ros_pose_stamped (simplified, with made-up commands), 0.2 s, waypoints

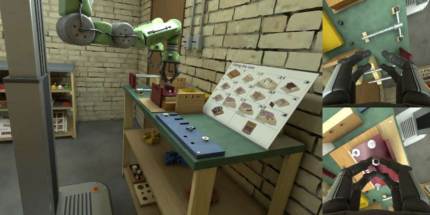R 512 -32 994, 0 -1 -100, -90 43 0, 12, tips 19 -14 146, 18 14 146, -18 4 147, -18 -6 146. L 557 316 1039, 0 0 -100, -94 35 0, 24, tips 18 20 146, 18 -20 147, -18 -20 147, -18 19 146. Base. Camera 92 -975 1153, 37 88 -29, 93 -36 8
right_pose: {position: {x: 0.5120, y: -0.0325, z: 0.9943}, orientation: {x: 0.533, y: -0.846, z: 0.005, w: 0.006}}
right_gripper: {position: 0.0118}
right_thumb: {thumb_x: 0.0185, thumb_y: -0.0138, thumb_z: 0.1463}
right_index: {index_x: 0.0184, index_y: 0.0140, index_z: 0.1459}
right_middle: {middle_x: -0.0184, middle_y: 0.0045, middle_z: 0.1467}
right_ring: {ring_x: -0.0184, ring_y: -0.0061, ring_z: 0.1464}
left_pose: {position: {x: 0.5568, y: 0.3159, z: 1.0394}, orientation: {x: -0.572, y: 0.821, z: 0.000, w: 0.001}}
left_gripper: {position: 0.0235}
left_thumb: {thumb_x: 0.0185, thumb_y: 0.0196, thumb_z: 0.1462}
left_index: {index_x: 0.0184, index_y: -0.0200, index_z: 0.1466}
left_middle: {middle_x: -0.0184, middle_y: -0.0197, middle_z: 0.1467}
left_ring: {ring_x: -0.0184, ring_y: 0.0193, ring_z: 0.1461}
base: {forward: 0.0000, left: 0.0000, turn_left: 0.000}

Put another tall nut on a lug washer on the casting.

right_pose: {position: {x: 0.5340, y: 0.0160, z: 0.9965}, orientation: {x: 0.515, y: -0.857, z: 0.006, w: 0.002}}
right_gripper: {position: 0.0000}
right_thumb: {thumb_x: 0.0185, thumb_y: -0.0031, thumb_z: 0.1420}
right_index: {index_x: 0.0184, index_y: -0.0015, index_z: 0.1391}
right_middle: {middle_x: -0.0184, middle_y: -0.0132, middle_z: 0.1377}
right_ring: {ring_x: -0.0184, ring_y: 0.0108, ring_z: 0.1378}
left_pose: {position: {x: 0.5568, y: 0.3158, z: 1.0394}, orientation: {x: -0.572, y: 0.821, z: 0.000, w: 0.001}}
left_gripper: {position: 0.0234}
left_index: {index_x: 0.0184, index_y: -0.0199, index_z: 0.1466}
left_middle: {middle_x: -0.0184, middle_y: -0.0201, middle_z: 0.1468}
left_ring: {ring_x: -0.0184, ring_y: 0.0194, ring_z: 0.1460}
base: {forward: 0.0000, left: 0.0001, turn_left: 0.000}
